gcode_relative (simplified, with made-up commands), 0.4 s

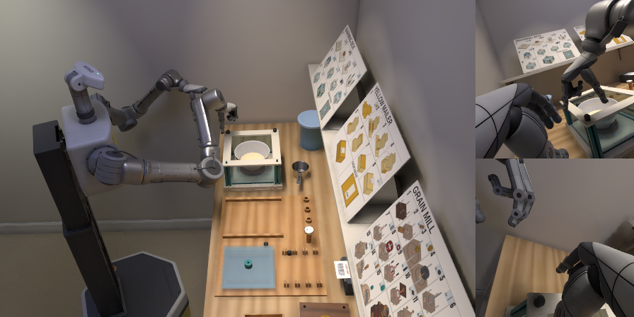R 652 122 213, 1 -2 -100, 79 62 0, 69, tips 9 -9 133, 16 106 136, 6 47 81, -11 44 71. L 588 266 236, 19 -53 -83, -81 40 -44, 40, tips 14 -23 134, 26 -79 135, 7 -79 135, -11 -43 71. Base. Camera 139 -1575 1432, 24 74 -63, 93 -35 -6

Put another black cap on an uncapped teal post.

T1 G91 G1 X-7.1 Y-63.7 Z-0.1 A-1.2 B2.5 C-6.8 S49.5
T1 M100 (thumb) 2.5 12.7 0.1
T1 M100 (index) 0.1 -7.8 0.3
T2 G91 G1 X0.0 Y0.0 Z0.0 A0.0 B0.0 C0.0 S40.0
